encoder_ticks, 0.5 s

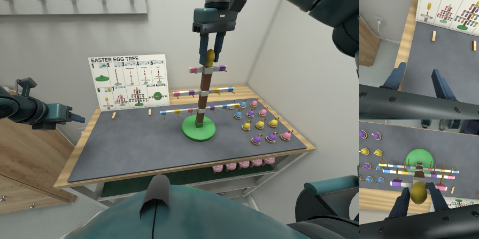R joints 119 28 -93 72 112 -108 -153, 505 -165 1210, 0 -1 -100, -33 94 -1, 40. L joints 71 78 -66 122 66 -71 45, 478 339 1026, 57 0 -82, -1 -100 0, 56. Torso joints 408. Base. Camera 110 -12 1339, 71 -10 -70, -14 -99 0
3404,2367,987,2871,3318,820,312,40,2853,2937,1299,3438,2794,1235,2564,56,408,0,0,2048

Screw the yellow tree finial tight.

3404,2367,987,2871,3318,820,312,0,2852,2937,1299,3438,2794,1235,2564,56,408,0,0,2048
